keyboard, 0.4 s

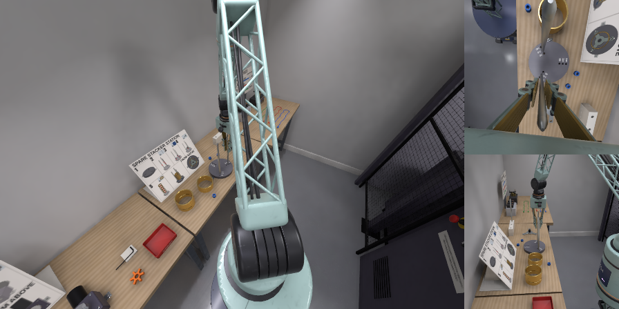R -31 719 802, 0 100 0, -80 -1 61, 19. Camera 908, 0 70 72, 100 0 0

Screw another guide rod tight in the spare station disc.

> q35
